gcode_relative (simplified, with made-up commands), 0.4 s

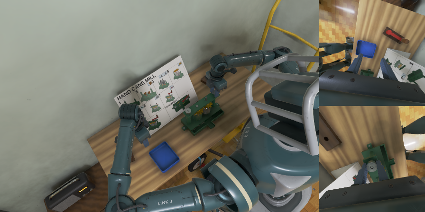R 437 -124 152, 0 0 -100, -99 13 0, 27. L 399 330 256, 0 0 -100, 100 3 0, 52. Base. Camera -23 404 1053, 53 -23 -82, -57 -81 -14

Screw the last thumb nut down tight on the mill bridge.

T1 G91 G1 X0.0 Y0.0 Z1.4 A0.0 B0.0 C-0.5 S37.9
